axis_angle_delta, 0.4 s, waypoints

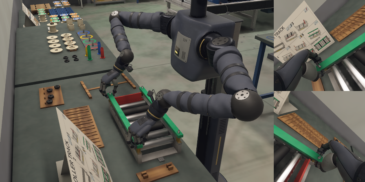R 433 -175 97, 0 1 -100, 100 0 0, 19, tips 15 30 124, 24 64 125, 6 65 125, -10 43 56, -22 41 51. L 433 251 96, 0 0 -100, -100 1 0, 19, tips 15 -30 124, 24 -64 125, 6 -64 125, -10 -43 56, -22 -42 51. Base. Camera 736 1081 830, -30 -82 -49, -94 35 -2

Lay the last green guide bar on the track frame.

right position: -0.1 0.0 0.1; rotation: 0.48 -0.49 0.73 0.1; gripper: 2.7; thumb: 0.0 -0.4 0.0; index: 0.0 0.5 0.0; middle: 0.0 0.4 0.0; ring: 0.0 0.0 0.0; little: 0.0 0.0 0.0
left position: 0.1 0.0 0.0; rotation: -0.43 0.71 -0.56 0.1; gripper: 2.6; thumb: 0.0 0.4 0.0; index: 0.0 -0.5 0.0; middle: 0.0 -0.4 0.0; ring: 0.0 0.0 0.0; little: 0.0 0.0 0.0
base: 0.0 0.0 0.0
